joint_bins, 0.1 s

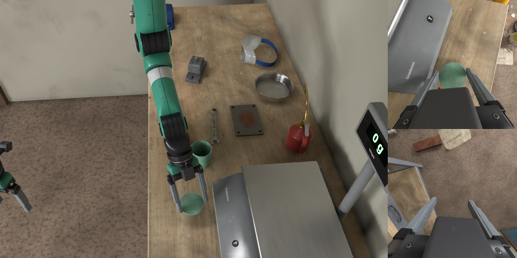R joints -14 40 14 0 -55 14, 383 -105 102, 0 0 -100, 0 -100 0, 80. L joints 31 -11 74 -7 -37 14, 232 363 64, 35 30 -89, 66 -75 0, 69. Torso joints 602. Base. Camera 725 500 971, -64 -17 -75, -26 97 0

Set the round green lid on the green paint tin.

128 128 128 128 128 128 255 130 116 143 121 122 143 187 128 128 128 128
